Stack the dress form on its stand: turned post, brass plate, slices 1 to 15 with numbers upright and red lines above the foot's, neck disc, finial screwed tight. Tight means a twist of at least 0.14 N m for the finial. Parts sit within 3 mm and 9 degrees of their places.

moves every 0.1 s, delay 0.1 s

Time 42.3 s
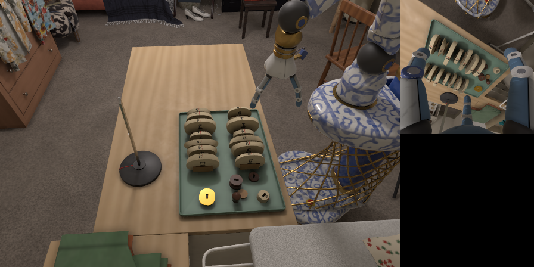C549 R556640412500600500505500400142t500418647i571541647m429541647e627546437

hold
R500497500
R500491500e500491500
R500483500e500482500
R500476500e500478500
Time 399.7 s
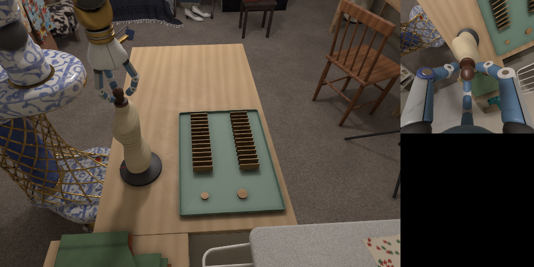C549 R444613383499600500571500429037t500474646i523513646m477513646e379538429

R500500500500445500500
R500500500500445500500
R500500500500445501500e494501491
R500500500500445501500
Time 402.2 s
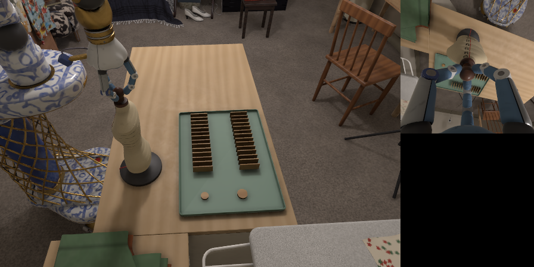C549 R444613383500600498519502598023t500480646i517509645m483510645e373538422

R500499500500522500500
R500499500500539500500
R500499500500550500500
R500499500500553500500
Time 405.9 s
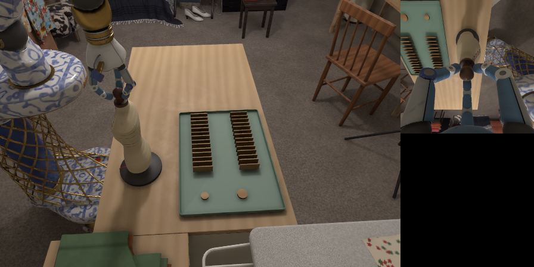C549 R443613383500600500411500546032t500475646i521511646m479512646e386539440

Rt500498501m498501501
R500500500500496500500i502502501m498501501
R500500500500477500500
R500500500500456500500i501501500
R500500500500446500500
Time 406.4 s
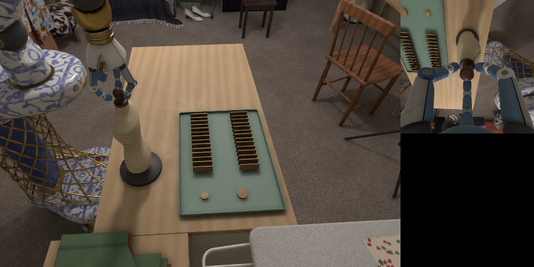C549 R443613383500600500403500524036t500473647i523513647m477513647e385539438

R500500500500444500500
R500500500500445500500
R500499500500444500500
R500499501500444500500
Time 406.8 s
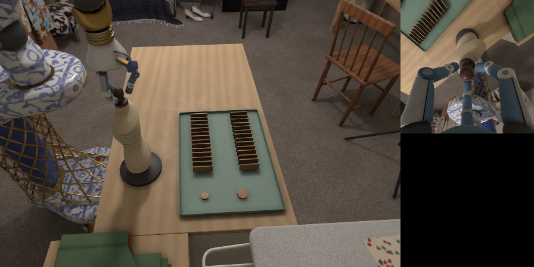C549 R444613383500600500417500444037t500473647i523513647m477513647e383538435

R500500501500445500500
R500500500501445500500
R500500500501445500500
R500500500500444500500
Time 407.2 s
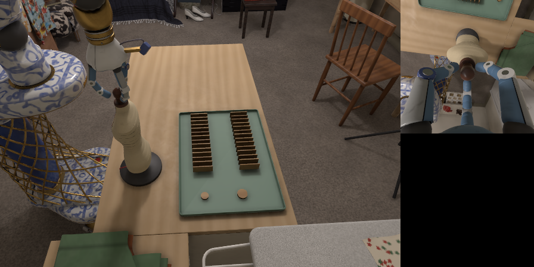C549 R444613383499600501497501400037t500473647i523513647m477513647e381538432

R500499500500444500500e494499491
R500500500500445500500
R500500500500445500500
R500500501500444500500
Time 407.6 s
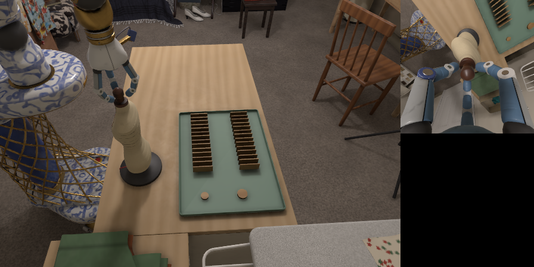C549 R444613383499600500573501432037t500473647i523513647m477513647e378538429

R500500500500444500500
R500500500500445501500
R500500500500445501500
R500500500500444500500
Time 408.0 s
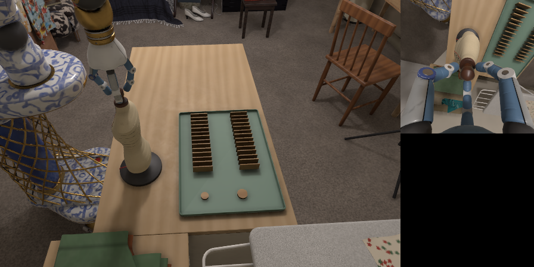C549 R444613383498600499600502498037t500473647i523513647m477513647e377538427

R499500500500445500500
R499500500500445500500
R500500500500444500500
R500499499500444500500
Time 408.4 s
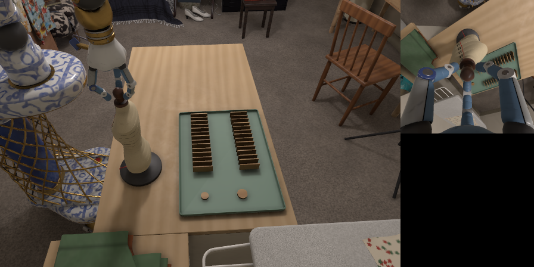C549 R443614383499600499559502581037t500473647i523513647m477513647e374538424

R500499500500449500500
R500500500500468500500
R500500500500489500500
hold
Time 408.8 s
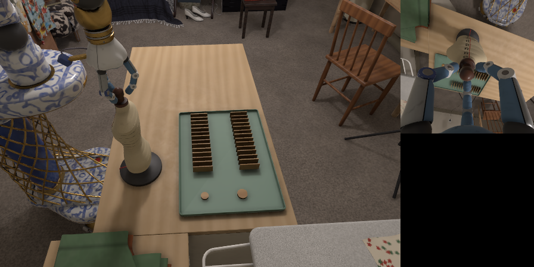C549 R443613383500600499514501599037t500473647i523513647m477513647e373538423

hold
Rt500506500i495497500m505497500
Rt500512500i491494500m510494500
Rt500513500i490494500m511494500
Rt500502499i498499499m503498499
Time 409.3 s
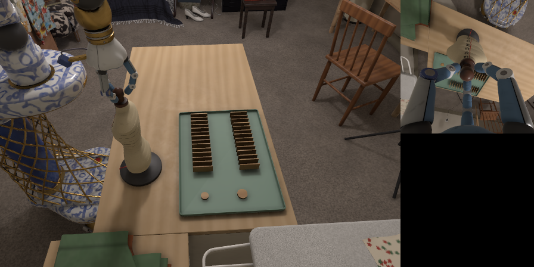C549 R443613383500600499514501599024t500481648i517510647m482511648e373538423

R500500501t500504497i496498497m506496496
Rt500507495i492495495m510493493
Rt500506497i494497497m508495496
R500499500500502500500m507496496
